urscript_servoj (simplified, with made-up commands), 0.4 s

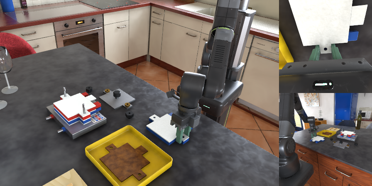R joints -23 41 90 0 48 121, 532 129 16, 1 0 -100, -99 13 -1, 32. Torso joints 529. Base. Camera 1164 431 628, -66 -54 -53, -65 76 4
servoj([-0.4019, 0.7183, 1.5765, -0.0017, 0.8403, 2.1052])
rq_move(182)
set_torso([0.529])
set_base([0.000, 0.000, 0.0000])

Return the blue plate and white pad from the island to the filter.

servoj([-0.4036, 0.6840, 1.5650, -0.0025, 0.8867, 2.1073])
rq_move(205)
